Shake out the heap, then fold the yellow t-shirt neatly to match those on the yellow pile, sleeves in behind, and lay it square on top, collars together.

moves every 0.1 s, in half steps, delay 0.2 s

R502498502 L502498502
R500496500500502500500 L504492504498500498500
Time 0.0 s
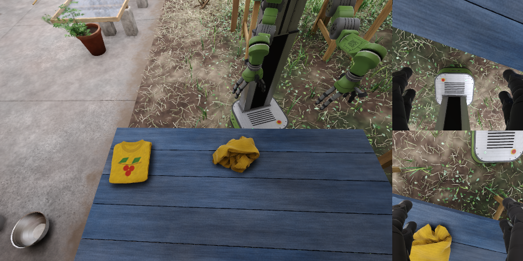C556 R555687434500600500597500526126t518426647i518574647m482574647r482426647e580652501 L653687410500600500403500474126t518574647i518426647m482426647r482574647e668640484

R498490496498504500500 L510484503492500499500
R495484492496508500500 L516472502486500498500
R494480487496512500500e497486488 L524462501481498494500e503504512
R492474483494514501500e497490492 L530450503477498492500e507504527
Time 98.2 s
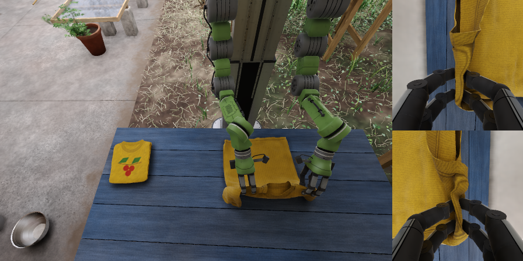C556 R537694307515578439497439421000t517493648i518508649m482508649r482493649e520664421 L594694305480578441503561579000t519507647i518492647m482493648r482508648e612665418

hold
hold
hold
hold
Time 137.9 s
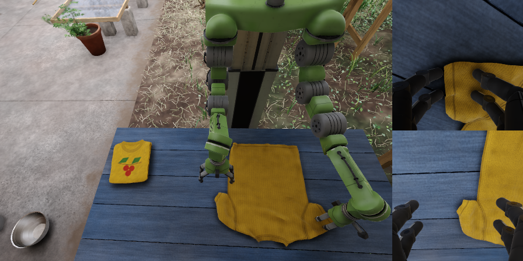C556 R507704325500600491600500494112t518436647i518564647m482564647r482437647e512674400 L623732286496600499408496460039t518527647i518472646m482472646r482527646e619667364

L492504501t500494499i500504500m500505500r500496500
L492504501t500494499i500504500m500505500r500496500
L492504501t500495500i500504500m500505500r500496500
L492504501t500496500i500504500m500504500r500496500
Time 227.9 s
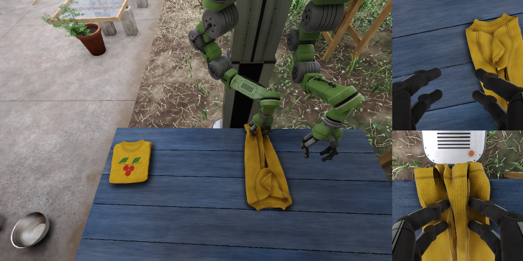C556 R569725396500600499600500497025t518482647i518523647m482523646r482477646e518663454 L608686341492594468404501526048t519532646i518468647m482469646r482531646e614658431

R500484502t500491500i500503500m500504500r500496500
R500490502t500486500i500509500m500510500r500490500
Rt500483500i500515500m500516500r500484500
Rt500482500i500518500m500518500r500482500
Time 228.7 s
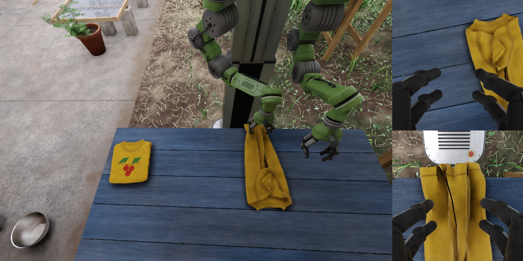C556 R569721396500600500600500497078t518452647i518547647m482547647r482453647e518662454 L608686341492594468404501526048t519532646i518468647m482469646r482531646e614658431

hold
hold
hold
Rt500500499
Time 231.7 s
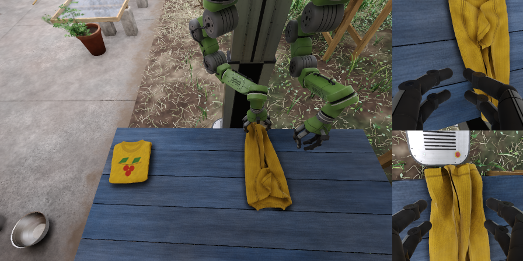C556 R564716397520598499598480496083t518449647i518548647m482548647r482452647e512662463 L603696359475595481405479523011t519514646i518486647m482483646r482518646e615659445

R490490503499500490500t500504500i500495500m500495500r500505500 L492516533507498509500m500504500r500496500
R490490503499502490500t500503500m500495500r500505500 L492516533507500509500m500504500r500496500
R488490503499502490500t500504500i500495500m500495500r500505500 L492516533507500509500m500504500
R500500502500500500500t500503500i500495500m500495500r500505500 L500500502500500500500i500501500m500501500r500499500
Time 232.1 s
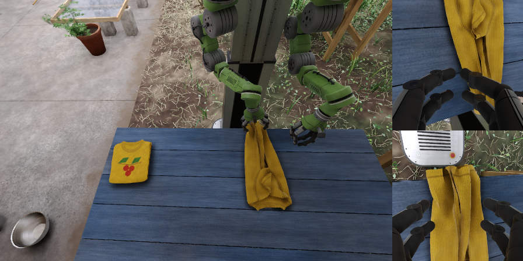C556 R562714397527596498596473495074t518454647i518543647m482542647r482457647e511661466 L601699366468594486407471521004t519510646i518490647m482488646r482513646e614659450

Rt500504500i500495500m500495500r500505500 Lt500496498i500507497m500505498r500495498
Rt500505500i500495500m500495500r500505500 L500500500t500493498i500511496m500508497r500492497
Rt500505500i500495500m500495500r500505500 Lt500494498i500509496m500508497
Rt500505500i500495500m500495500r500505500
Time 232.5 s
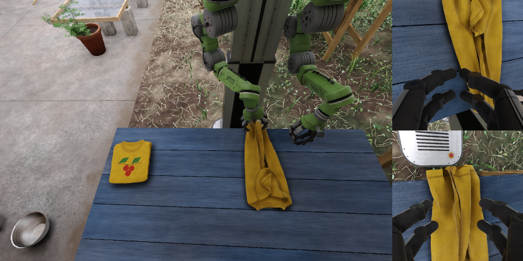C556 R562714397527596498596473495064t518458647i518538647m482537647r482463647e511661466 L601699366468594486407471521000t519507645i518494645m482492645r482509645e614659450

Rt500505500i500495500m500495500r500505500 Lt500503501i500496502m500496502r500503502
Rt500505500i500495500m500495500r500505500
R500498500t500505500i500494500m500495500r500505500
R500498496t500505500i500494500m500495500r500506500 L500498498r500501501 B498500500
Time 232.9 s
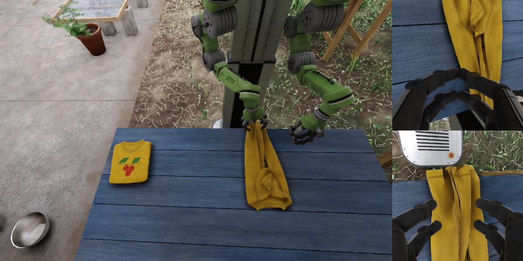C556 R562714397527596498596473495052t518464647i518533647m482531647r482468647e511661466 L601699366468594486407471521000t519509646i518492646m482492646r482509646e615659450

R499500492t500506500i500494500m500494500r500506500 L499498492i500499500 B496500500
R499500490t500506500i500494500m500494500r500506500 L499498490 B494500500
R499498488t500506500i500494500m500494500r500506500 L499498488 B493500500
R500498484t500506500i500494500m500494500r500506500 L500500486 B491500500
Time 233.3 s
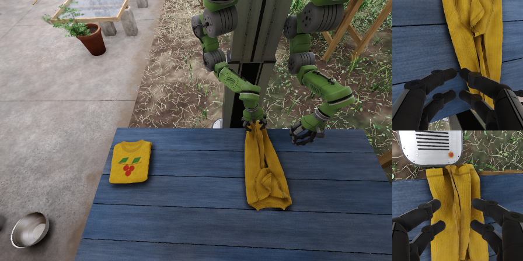C556 R562714396527596499596473495039t518471647i518526647m482525647r482475647e511662466 L601699366468594486407471521003t519510647i518491647m482490646r482510647e615659449

R500498480t500506500i500494500m500494500r500506500 L500498480 B489500500
R498498478t500506500i500494500m500494500r500506500 L500498478 B488500500
R497500476t500506500i500494500m500494500r500506500 L497498476 B487500500
R499500474t500506500i500494500m500494500r500506500 L497498474 B486500500
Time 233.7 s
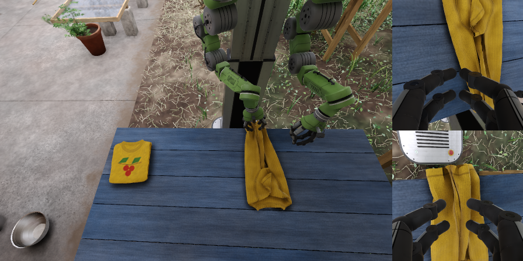C556 R562714396527596499596473495025t518478647i518519647m482518647r482481647e514662467 L601699366468594486407471521003t519510647i518490647m482490646r482510647e615659449

R499498472t500506500i500494500m500494500r500506500 L499498472 B485500500
R499498472t500506500i500494500m500495500r500505500 L499498472 B484500500
R499498472t500506500 L499498470 B484500500
R499498472t500503499i500496499m500496499r500504499 L499498470 B484500500
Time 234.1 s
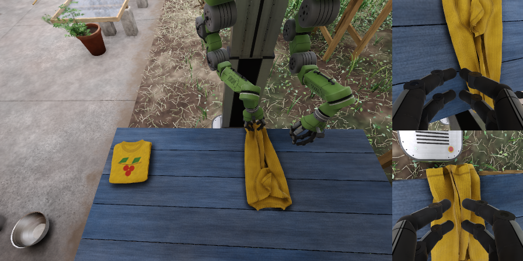C556 R562714396527596499596473495011t518485647i518513647m482512647r482488647e516662468 L601699366467594486407471521003t519510647i518490647m482490646r482510647e616658450

R499500470t500506497i500490496m500490496r500510496 L499498472 B485500500
R497500470t500501500i500499500m500500499r500501500 L499500472 B485500500
R497498472m500502501 L499500474 B486500500
R499498476r500497501 L497498476 B487500500
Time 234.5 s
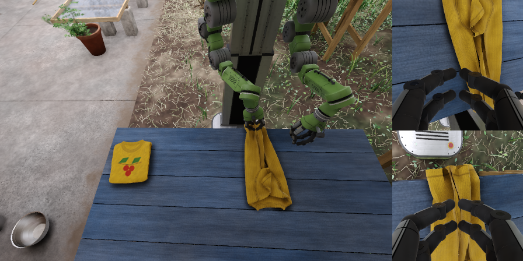C556 R562714396527596499596473495000t518491645i518506645m482507645r482493645e519662469 L601699366468594486407471520003t519510647i518490647m482490646r482510647e617658450

R500498480 L498498480 B488500500
R498498482i500501500 L498498482 B489500500
R498500484i500501500 L498498484 B491500500
R499498488 L499498488 B493500500
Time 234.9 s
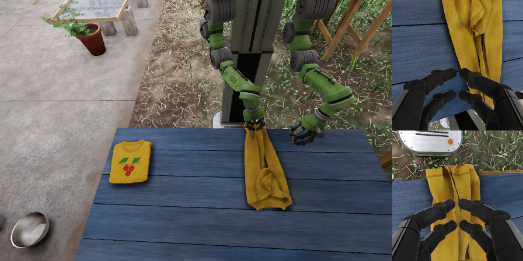C556 R562714397527596499596473495003t518489647i518509647m482510647r482490646e521662470 L601699366468594486407471521003t519510647i518490647m482490646r482510647e617657450

R499500492 L499498490 B495500500
R499498494 L499500494 B497500500
hold
L500498502
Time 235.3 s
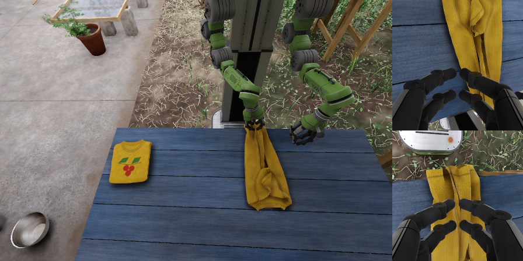C556 R562714397527596498596473495004t518489647i518510647m482510647r482490646e521662470 L601699366468594486407471521003t519510647i518490647m482490646r482510647e617657450

R500500502
hold
hold
R498500502500500498500 L497502508500500502500
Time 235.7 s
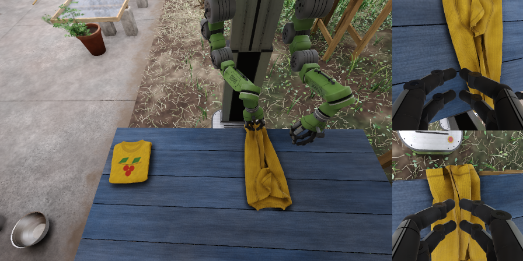C556 R562714396527596498596473495004t518489647i518510647m482510647r482490646e521662470 L601699366468594486407471521003t519510647i518490647m482490646r482510647e617657450

R496502502500500496500 L492508515502500504500
R494504503499500494500 L488514521505498506500
R492506505499500490500 L483518528507498507500
R490508505499500488500 L480522534507498509500
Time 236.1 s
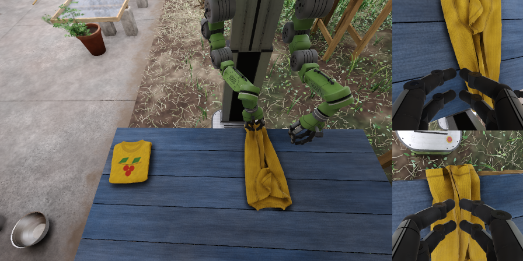C556 R562714396530596498595470495004t518489647i518510647m482510647r482490646e521663471 L599701369465593487407468519003t519510647i518490647m482490646r482510647e617657452

R490508503499500488500 L478526539507498511500
R490508503499500488500 L478528541507498511500
R490510505501500488500 L478528541509498511500
R490510505501500488500 L478528539509498511500
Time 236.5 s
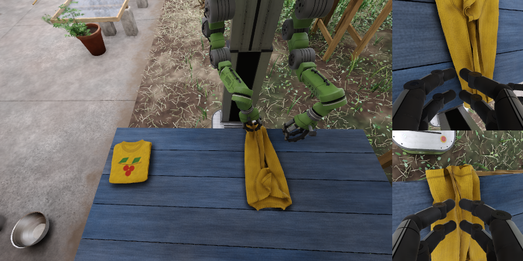C556 R560716397538592497592462496004t518489647i518510647m482510647r482490646e519664474 L594707376458591492410460516003t519510647i518490647m482490646r482510647e617659458

R490510503498500486500 L478526539507498511500
R490508503498500486500 L478526539507496511500
R490508505499500488500 L476526541509496511500
R492510505499500488500 L476528541509498511500
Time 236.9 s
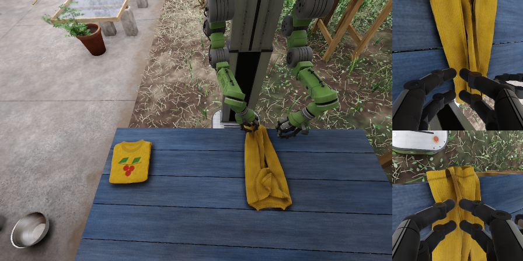C556 R558718397547588497588453496004t518489647i518510647m482510647r482490646e518666476 L590713385451587496413452511003t519510647i518490647m482490646r482510647e616661464

R490510503499500488500 L478528539507498511500
R492508503501500488500 L482524534507498511500
R494508503501500490500 L483520530507498509500
R494506503499500492500 L488516523505498506500
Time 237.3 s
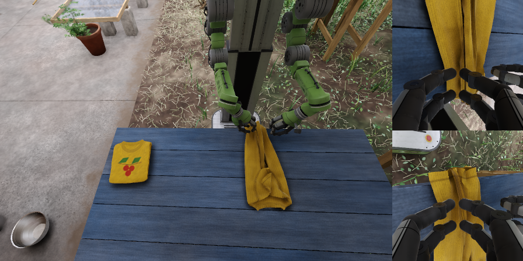C556 R556720398555583497583445496004t518489647i518510647m482510647r482490646e517667477 L584719393444583501417444506003t519510647i518490647m482490646r482510647e616663470

L492510517502500504500
R498500504500500498500 L495504509
R498500502
L500500502
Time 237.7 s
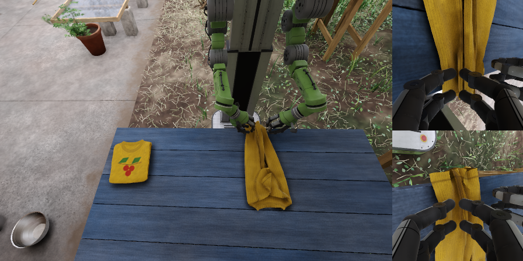C556 R556721398559581497581441496004t518489647i518510647m482510647r482490646e517668477 L582721397442581503419442504003t519510647i518490647m482490646r482510647e616664472

hold
hold
R502502502 L498502502
R504506504 L498506502
R504510504 L496510502
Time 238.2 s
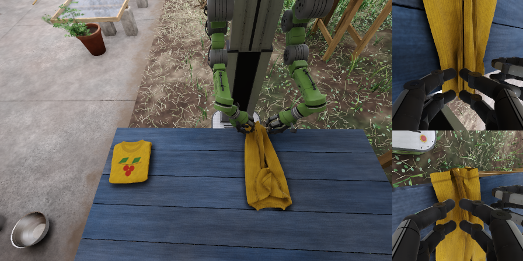C556 R556721398559581497581441496004t518489647i518510647m482510647r482490646e517668477 L582721397442581503419442504003t519510647i518490647m482490646r482510647e616664472

R506512501 L494512503
R508516499 L492516501
R508520501 L490518501
R508520503 L490520503
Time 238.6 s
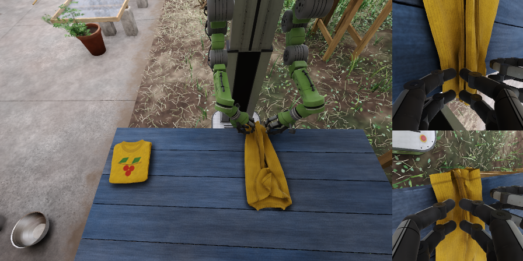C556 R557724398559581497581441496004t518489647i518510647m482510647r482490646e517669477 L581724397442581503419442504003t519510647i518490647m482490646r482510647e616665472

R508518501 L490520503
R508518501 L492518503
R508514501 L494514503
R504512504 L496510502
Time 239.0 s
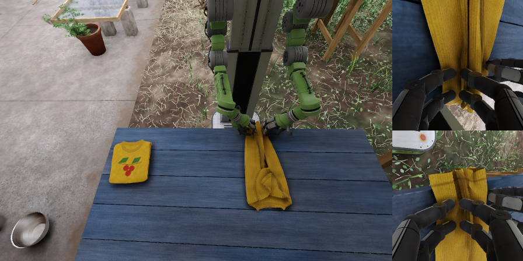C556 R559729398559581497581441496004t518490647i518510647m482510647r482490646e517670476 L579729397442581503419442504003t519510647i518490647m482490646r482510647e616666471

R504508502 L496508502
R502504502
hold
hold
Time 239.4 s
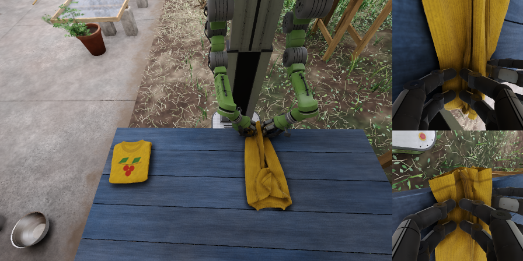C556 R560731398559581497581441496003t518491646i518510647m482510647r482491646e518671476 L578731397442581503419442504003t519510647i518491646m482490646r482510647e616667471

Li500499500
Rr500498501
R498500502 L502500502
R496500502t500498501 L504500502
R494500503 L508500501
R490500503 L510498501
R488500503t500497501 L510498501i500498501
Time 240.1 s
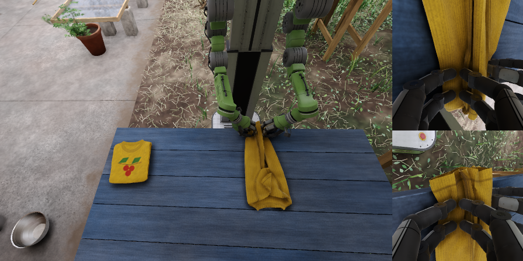C556 R559731398559581497581441496003t518491646i518510647m482510647r482491646e517671476 L579731397442581503419442504003t519510647i518491646m482490646r482510647e616667471

R488500501 L512500501
R488500501r500497502 L512500501i500499501
R490500503 L512500501
R490502503t500498501 L512498501e502506498
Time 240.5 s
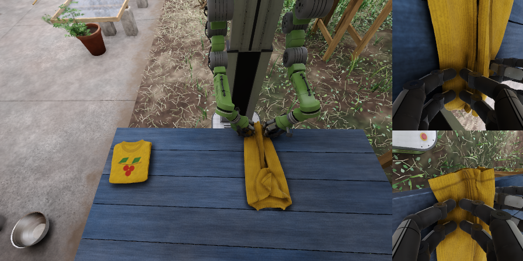C556 R557731398559581497581441496003t518490646i518510647m482510647r482491646e517671476 L581731397442581503419441504003t519510647i518490646m482490646r482510647e616667471

R488502503r500497501 L512498501
R486500504r500496501 L512500503
R488500501 L512500501
R488502501 L512500501
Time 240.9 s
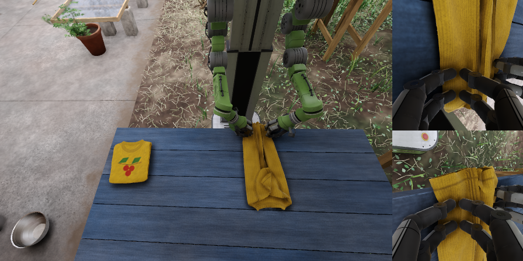C556 R554731398559581497581441496003t518490647i518510647m482510647r482491647e517671477 L584731397442581502419442504003t519510647i518491647m482490646r482510647e616668471

R488502503r500496501 L510498501i500498500
R490500503 L510498501
R492500503r500495501 L508500501
R494502503 L506500501
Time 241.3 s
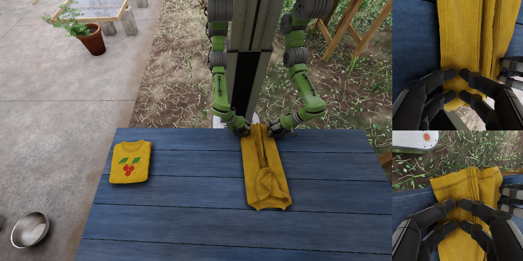C556 R552731398559581497581441496003t518490647i518510647m482510647r482491647e517671477 L587731397442581503419441504003t519510647i518490647m482490646r482510647e616667471

hold
hold
hold
Li500498501
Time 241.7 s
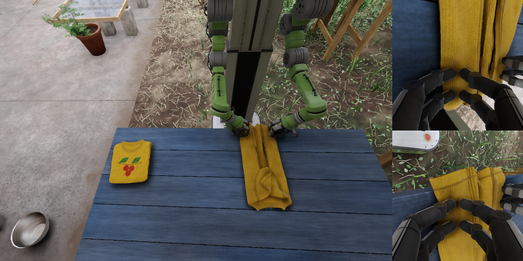C556 R551731398559581497581441496004t518490647i518510647m482510647r482490646e517671477 L588731397442581503419442504004t519510647i518490646m482490646r482510647e617667471

hold
R496500502 L504498502
R494500503 L506498501
R492502503 L508500501
R492502503r500496502 L508500501i500499501
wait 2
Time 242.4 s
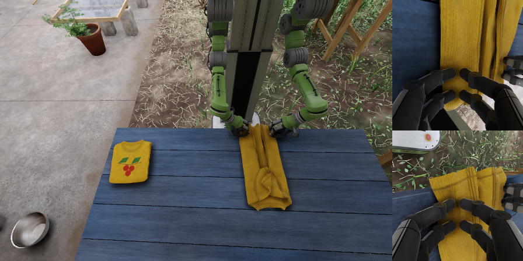C556 R550731398559581497581441496004t518490647i518510647m482510647r482490646e517671477 L589731396442581502419441504004t519510647i518490647m482490646r482510647e617667470

hold
hold
R498488500500500502500 L500486500
R498472498500500504500 L502472498502500498500
R498466498500500504500r500498501 L502464498502500496500i500500499
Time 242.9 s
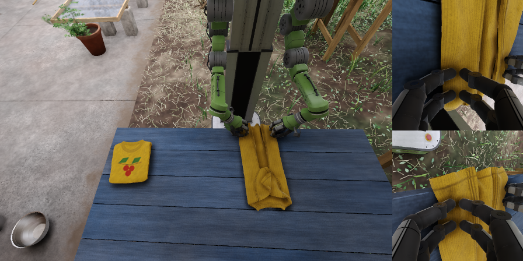C556 R549730398558581497581442496004t518489647i518510647m482510647r482489647e517671477 L590730396442581503419442504004t519510647i518490647m482490646r482510647e617667470

R498468500500500504500t500501500r500502499 L502466500499500494500i500501499
R500478500r500503499 L500480500
hold
Rt500501499r500502499
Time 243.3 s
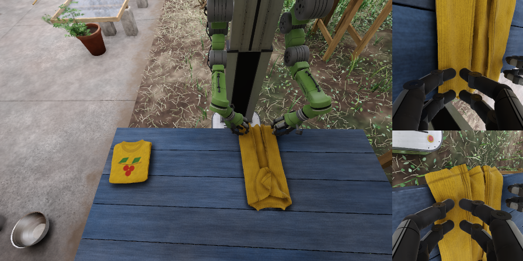C556 R549724398556583497583444496005t518489647i518510647m482510647r482488648e517669477 L590724396444583502417444504004t519510647i518490647m482490646r482510647e617664470

hold
L500498502
hold
R500496500498498502500t500494500i500506500m500505500r500495500e500486496 L500496500500502500500t500506500i500495500m500494500r500506500e501488494
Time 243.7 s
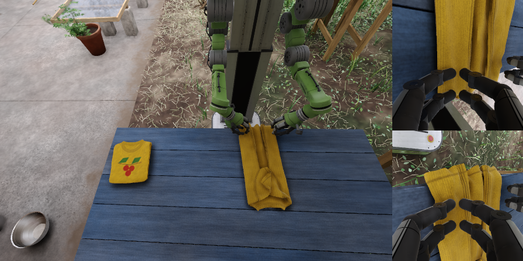C556 R549724398556583497583444496004t518490646i518510647m482510647r482490647e517669476 L590724395444583503417444504004t519510647i518490647m482490646r482510647e617664470

R499492494498494504500t500489500i500511500m500511500r500489500e500484486 L501492494500506498500t500512500i500489500m500489500r500511500
R498488486498488504500t500484500i500516500m500516500r500484500e499490474 L503488488498512496500t500516500i500484500m500484500r500516500
R498484482499484506500t500483500i500518500m500518500r500482500e500496466 L502484482497518492500t500517500i500482500m500482500r500518500
R497476476497478508500 L503476473495522490500
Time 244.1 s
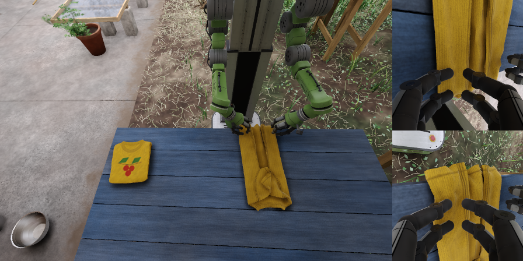C556 R549722396554584499584446500022t518480646i518519647m482518647r482481647e517666474 L590722394446584505417445508022t519520647i518481647m482482646r482519647e617662467

R497472470497474510500 L505472469495526490500
R498468468497472510500 L505470469497528490500
R499468470495472513500 L505468469497528488500
R499470470495472513500 L503468470495528489500
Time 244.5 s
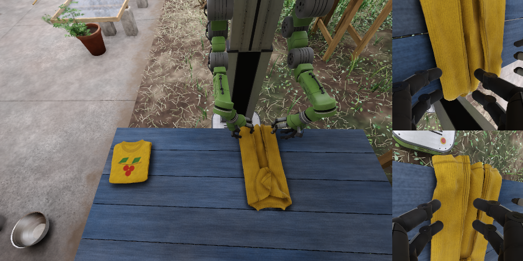C556 R548717390548588507586452517047t518468646i518531647m482531647r482469647e517663463 L592717388454588512416452526047t519531647i518469647m482469646r482532647e617659457

R497470470497472510500 L503470470495528489500
R497468470497472510500 L503470470495528490500
R499468470495472511500 L503470470495528490500
R499470470495472513500 L503470470495528489500
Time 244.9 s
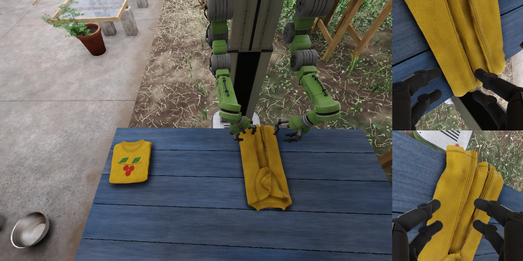C556 R547711383537592514584460537047t518468646i518532647m482531647r482468647e519658451 L593711381464592518420460545047t519532647i518468647m482468646r482532647e615654447

R499470470497472512500 L505468469495528489500
R498470468495472511500 L505470469495528490500
R498474466493472509500 L500474468493528493500
R498476466491472507500 L498476466491528493500
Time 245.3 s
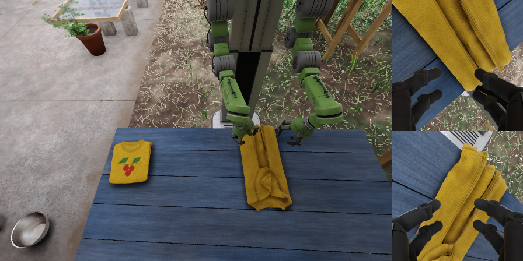C556 R546704376526595518577468556047t518468646i518532647m482531647r482468647e522652441 L594704373476595521430468563047t519532647i518468647m482468646r482532647e613649437

R500476466490472505500 L496476464489528495500
R500478466490470505500 L496478464489528495500
R500478464490470505500 L498478464489528495500
R500478464489472505500 L498478466487528495500
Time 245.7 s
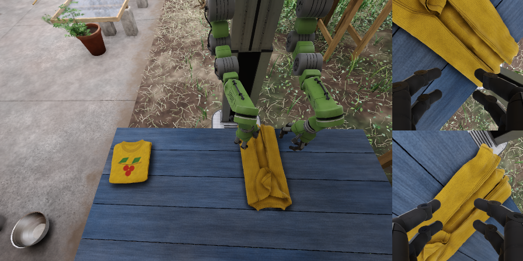C556 R546700368518597517563476573047t518468646i518532647m482531647r482468647e524648433 L593700365484597519444475579047t519532647i518468647m482468646r482532647e611646430

R500478466489472505500 L496478466488528497500
R500478466490472505500 L496478466490530497500
R500478466490472505500 L498476464489528495500
R500478464489472505500 L498478464489528495500
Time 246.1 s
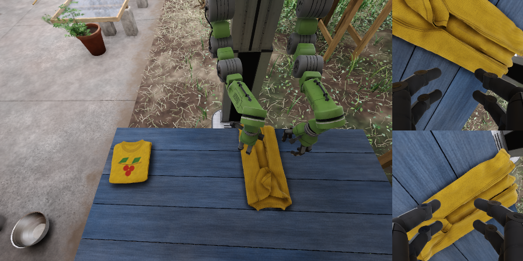C556 R546695359510599513546484587047t518468646i518532647m482531647r482468647e527646426 L593695357490599514463484591047t519532647i518468647m482468646r482532647e609644424

R500478464488472503500 L496478466489528495500
R498476466488472503500 L496478466489528495500
R498476466489472505500 L498478464490528497500
R500480468490474505500 L498478468490528497500
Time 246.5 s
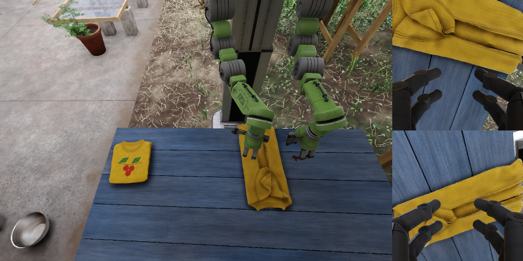C556 R546691350505600507527492596047t518468646i518532647m482531647r482468647e529643421 L593691348496600508483492598047t519532647i518468647m482468646r482532647e606642419

R501482472492476505500 L499480472490524497500
R500484478492480503500 L498484478492518497500
R498488486494486503500 L498488484494514497500
R499492492496492502500 L499492492496508498500
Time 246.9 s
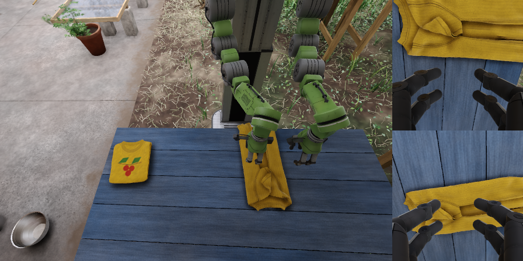C556 R546687343501600502509498600047t518468646i518532647m482531647r482468647e530641416 L592687340499600502501498600047t519532647i518468647m482468646r482532647e605641415

L498494500498504500500
hold
hold
hold
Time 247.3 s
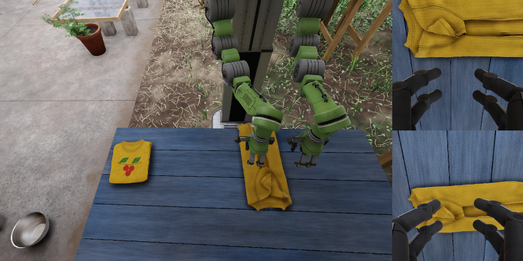C556 R546686341500600500505500600047t518468646i518532647m482531647r482468647e531641416 L592686339500600500505500600047t519532647i518468647m482468646r482532647e605641414

B503500500
B510500500
L500500500 B521500500
B531500500
B538500500
